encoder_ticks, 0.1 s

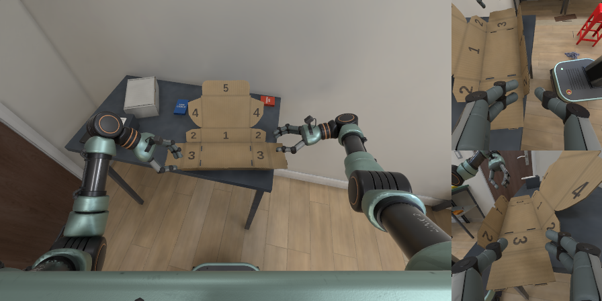R joints 42 18 33 79 -98 -12, 586 -205 845, 1 93 -37, 99 -5 -10, 61, tips 0 -40 145, 12 38 147, -12 38 146. L joints 14 16 102 58 -106 8, 477 173 876, 2 -62 -79, -98 14 -14, 26, tips 0 21 145, 12 -22 146, -12 -22 146. Torso joints 694. Base. Head 0 55. Camera 126 0 1444, 57 0 -82, 0 -100 0
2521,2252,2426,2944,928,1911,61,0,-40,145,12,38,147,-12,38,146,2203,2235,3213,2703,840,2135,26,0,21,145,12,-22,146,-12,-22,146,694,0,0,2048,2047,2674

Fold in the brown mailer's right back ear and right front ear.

2514,2252,2429,2952,968,1905,65,0,-42,145,12,41,146,-12,40,146,2292,2120,3114,2580,822,2102,28,0,23,146,12,-22,147,-12,-22,147,694,0,0,2048,2048,2674
